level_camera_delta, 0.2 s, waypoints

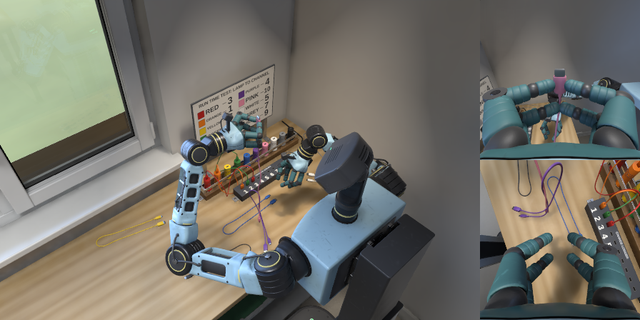R 152 1127 1026, -47 87 -17, -34 0 94, 21, tips 18 -18 131, 19 19 131, -19 19 131, -19 -19 131. L 53 762 919, 86 -1 51, 51 0 -86, 10, tips 19 13 108, 19 -14 109, -19 -7 109, -19 6 109. Base. Camera 1294, -1 70 71, 100 2 0

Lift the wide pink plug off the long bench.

R500500500500500500499i500500500 L463523478500501501490t500498500i500503498m500504497r500496498 B500500500
